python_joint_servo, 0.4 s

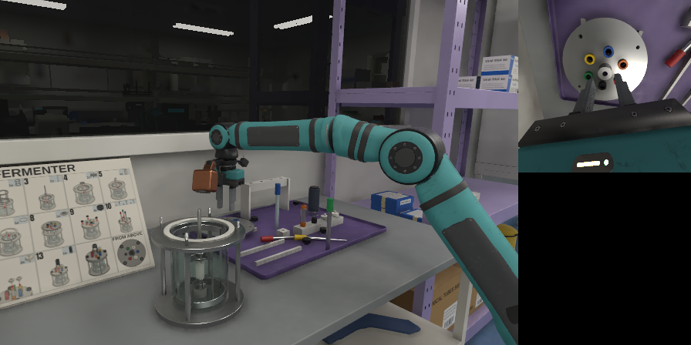R joints -15 33 61 0 85 -100, 945 237 893, 0 0 -100, -91 -42 -1, 34. Base. Camera 18 842 1212, 77 -61 -19, -62 -78 2
arm.servo_j([-0.262, 0.572, 1.067, 0.001, 1.491, -1.738])
arm.gripper.move(0.034)
base.move(0.000, 0.000, 0.000)

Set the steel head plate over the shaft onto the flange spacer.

arm.servo_j([-0.263, 0.573, 1.102, 0.000, 1.457, -1.728])
